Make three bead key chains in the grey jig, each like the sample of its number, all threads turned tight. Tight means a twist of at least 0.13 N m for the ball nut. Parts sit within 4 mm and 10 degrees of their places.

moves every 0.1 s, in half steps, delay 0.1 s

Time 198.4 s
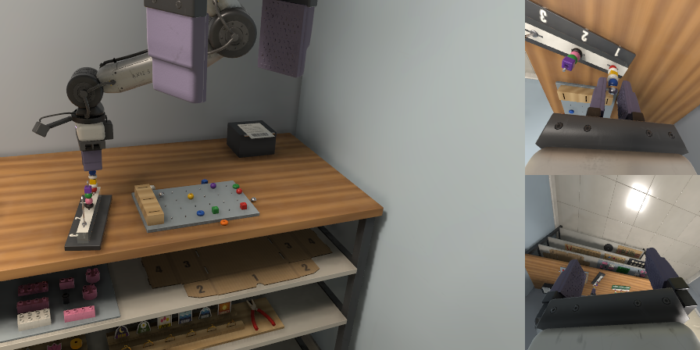C527 R500528338500600500438500421094e419493332 L414631509500600500445500584021e485550529

L500500502500390500500
L500500500498392500500
L500500500498392500500
L500500500500390500500
L500500500500390500500
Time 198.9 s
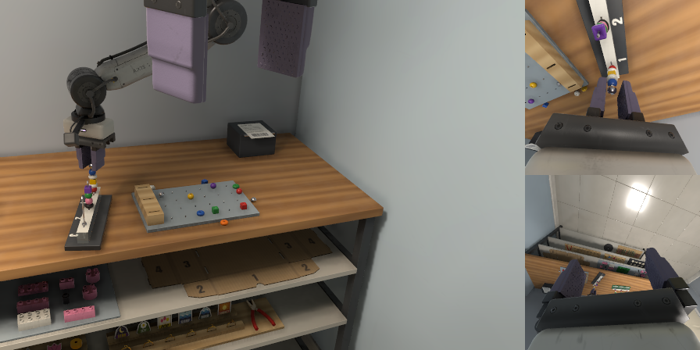C527 R500528338500600500438500421094e419493332 L414631510500600500400500502021e477547545

L500500500500390500500
L500500500500390500500
L500500500500390500500e465490537
L498500500500392500500
L500500500500392500500
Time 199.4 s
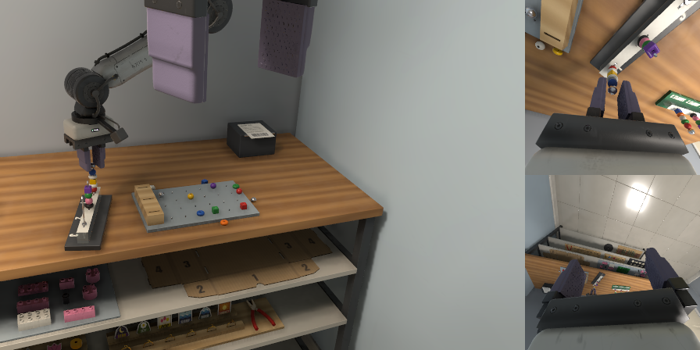C527 R500528338500600500438500421094e419493332 L414631510499600500443500418021e468544556

L500498500498390500500
L500500500500390498500
L500500500500390500500
L498500498500390500500
L500500500500390500500
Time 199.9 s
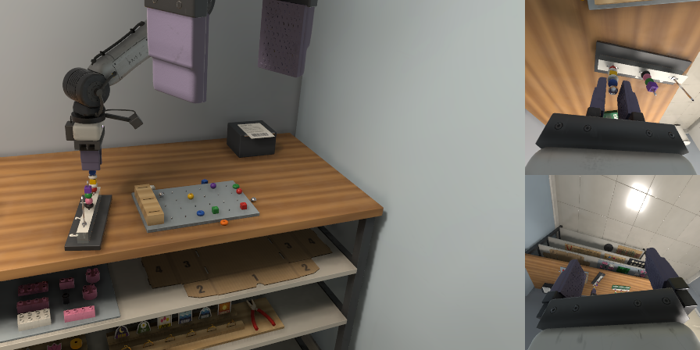C527 R500528338500600500438500421094e419493332 L414631509500600500537500407021e456540564

L500500500500390500500
L500500500500392500500e447486520
L500500500500392500500
L500500500500390500500
L498500500500390500500
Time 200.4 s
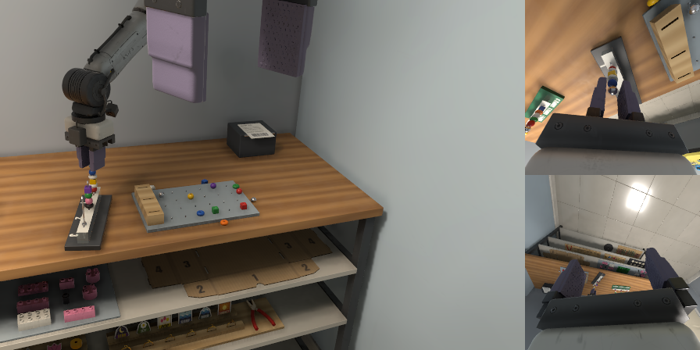C527 R500528338500600500438500421094e419493332 L414631510500600500598500478021e441536570

L498498500500390500500
L500500498500390498500e422482508
L500500500500390498500
L500500500500390500500
L498500500500390500500
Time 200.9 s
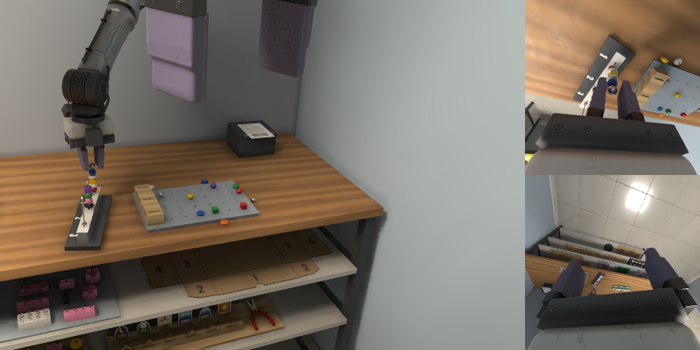C527 R500528338500600500438500421094e419493332 L414631510500600500572500570021e420532571

L500500500500392500500
L500500500500392500500e402480474
L500500500500392500500
L500500498500398500500
L498500500500434500500
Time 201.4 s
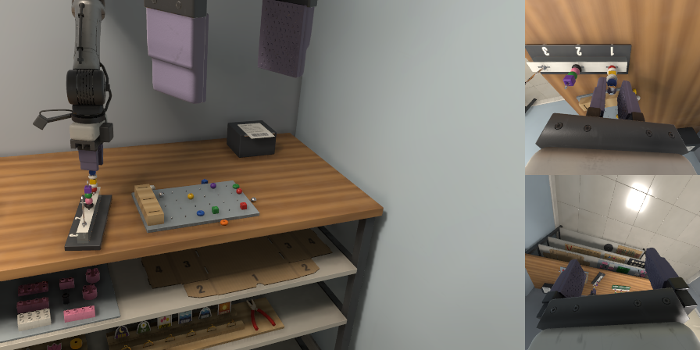C527 R500528338500600500438500421094e419493332 L414631510500600500482500598021e394527564

L500500500500474498500e479496490
hold
hold
L500500498500502500479
hold
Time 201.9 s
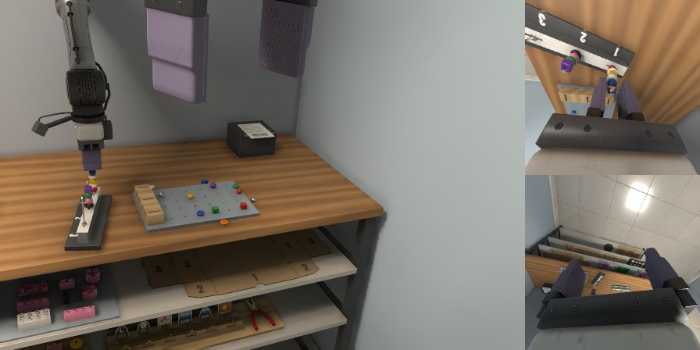C527 R500528338500600500438500421094e419493332 L414631510500600500463500593021e392526562

hold
hold
hold
hold
L500500500500506500500
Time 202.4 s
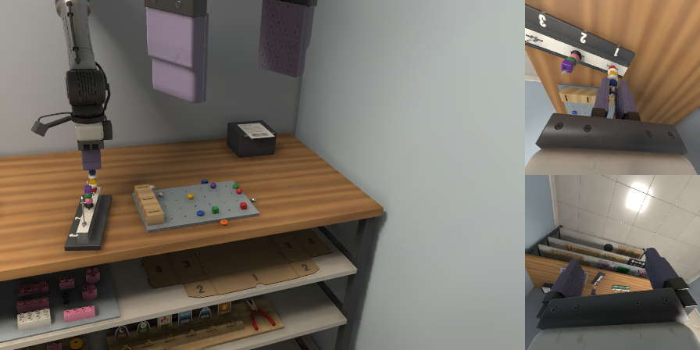C527 R500528338500600500438500421094e419493332 L414631510500600500464500593013e392526562

L500500500500542500500
L500500500500584500500
L502500500500606500500
L502500500500610500500e609520536
L500500500500610500500
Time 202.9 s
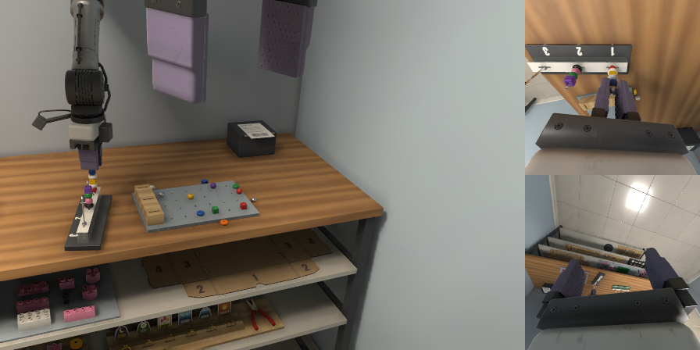C527 R500528338500600500438500421094e419493332 L414631509501600500521500598013e410530570

L500500500500608500500
L500500500500608502500
L500500500500610502500
L500500500500610500500
L500500500500610500500
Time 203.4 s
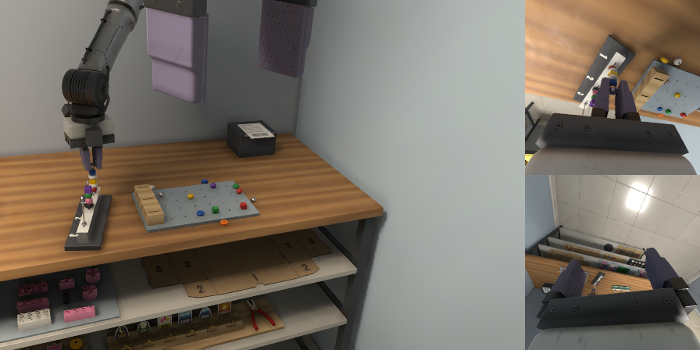C527 R500528338500600500438500421094e419493332 L414631510500600500593500536013e433535571

L500500500500608500500
L500500500500608500500
L500500500500610500500e569518479
L500500500500610500500
L500500498502610500500
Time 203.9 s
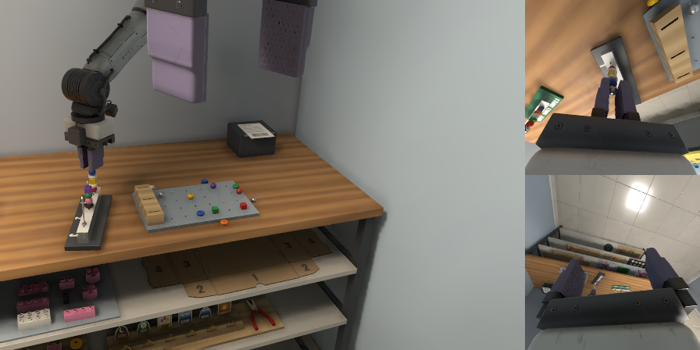C527 R500528338500600500438500421094e419493332 L414631510501600499582499443013e451539567

L498500498502608500500
L500500498500608500500
L500500500500610500500
L500500500500610500500
L500500500500610500500
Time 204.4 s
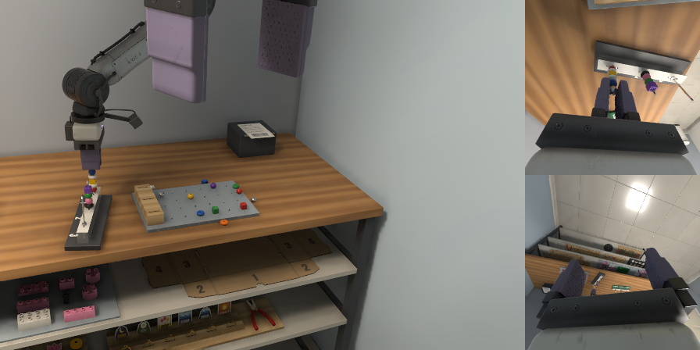C527 R500528338500600500438500421094e419493332 L414631510500600500498500400013e463542559

L500500500500610500500
L500500500500610500500e545512458
L500500500502610500500
L500500500502610500500
L500500500500610500500
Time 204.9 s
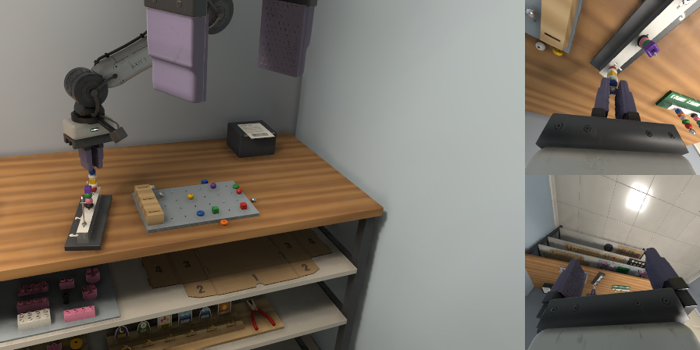C527 R500528338500600500438500421094e419493332 L414631510500600500416500446013e474546549

L500500500500610500500
L500500500500610500500
L500500498502608500500
L500500500502608500500
L500500498500610500500
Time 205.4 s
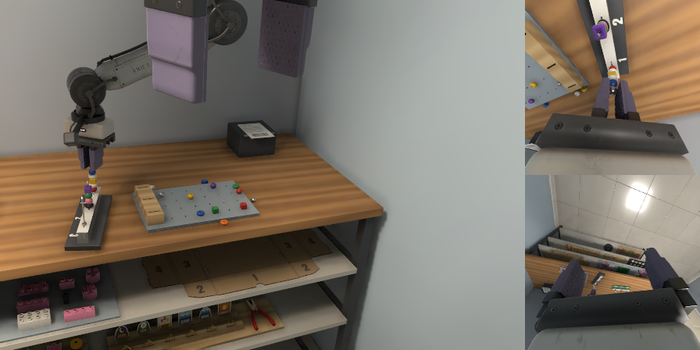C527 R500528338500600500438500421094e419493332 L414631510500600500408500540013e482549535

L500500500500610500500
L500500500500602500500
L502500500502566500500
L502500500502526500500
hold
